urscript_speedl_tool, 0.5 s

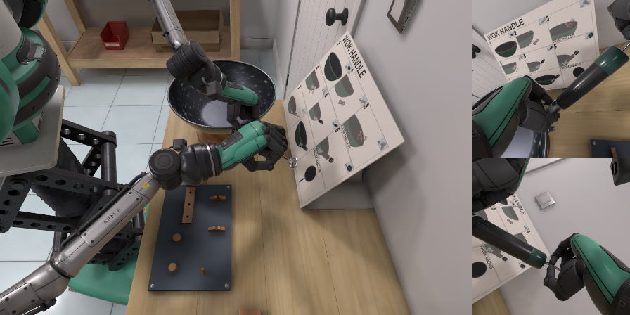R 88 418 338, 82 57 -1, 48 -70 53, 0, tips 18 37 106, 19 52 107, 7 45 63, -10 43 56, -22 42 51. L 19 492 476, 9 98 -19, -92 1 -39, 0, tips 16 -36 123, 17 -55 125, 7 -45 63, -11 -43 56, -22 -42 51. Base. Camera 646, -1 78 62, 100 1 0

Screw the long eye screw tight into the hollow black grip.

speedl(in_tool([0.000, 0.000, 0.000, 0.00, 0.00, 0.00]), a=5) # right
rq_move(251) # right
set_thumb([-0.002, -0.021, 0.008]) # right
set_index([-0.002, 0.015, 0.005]) # right
set_middle([0.000, 0.000, 0.000]) # right
set_ring([0.000, 0.000, 0.000]) # right
set_little([0.000, 0.000, 0.000]) # right
speedl(in_tool([0.000, 0.000, 0.000, 0.00, 0.00, 0.00]), a=5) # left
rq_move(255) # left
set_thumb([0.000, 0.000, 0.000]) # left
set_index([0.000, 0.000, 0.000]) # left
set_middle([0.000, 0.000, 0.000]) # left
set_ring([0.000, 0.000, 0.000]) # left
set_little([0.000, 0.000, 0.000]) # left
set_base([0.000, 0.000, 0.000])
